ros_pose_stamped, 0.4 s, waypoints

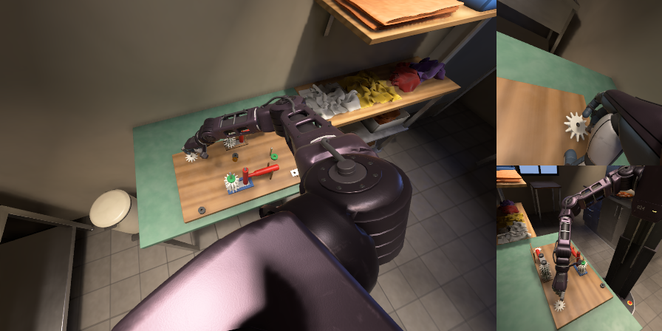R 539 -122 73, -4 5 -100, 83 56 -1, 33, tips 13 8 91, 13 70 92, 5 37 62, -8 34 55, -18 33 50. Base. Head -39 62. Camera 101 -44 712, 37 -30 -88, -64 -77 0
pose: {position: {x: 0.5394, y: -0.1217, z: 0.0725}, orientation: {x: -0.469, y: -0.883, z: -0.012, w: 0.031}}
gripper: {position: 0.0328}
thumb: {thumb_x: 0.0131, thumb_y: 0.0082, thumb_z: 0.0913}
index: {index_x: 0.0129, index_y: 0.0705, index_z: 0.0919}
middle: {middle_x: 0.0051, middle_y: 0.0368, middle_z: 0.0620}
ring: {ring_x: -0.0080, ring_y: 0.0343, ring_z: 0.0549}
little: {little_x: -0.0178, little_y: 0.0331, little_z: 0.0501}
base: {forward: 0.0000, left: 0.0000, turn_left: 0.000}
head: {pan: -0.688, tilt: 1.075}

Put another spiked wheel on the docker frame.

pose: {position: {x: 0.5831, y: -0.1104, z: 0.0447}, orientation: {x: -0.592, y: -0.806, z: 0.000, w: -0.002}}
thumb: {thumb_x: 0.0129, thumb_y: 0.0080, thumb_z: 0.0918}
index: {index_x: 0.0129, index_y: 0.0706, index_z: 0.0919}
middle: {middle_x: 0.0051, middle_y: 0.0368, middle_z: 0.0621}
ring: {ring_x: -0.0080, ring_y: 0.0345, ring_z: 0.0551}
little: {little_x: -0.0177, little_y: 0.0331, little_z: 0.0502}
base: {forward: 0.0003, left: -0.0001, turn_left: 0.001}
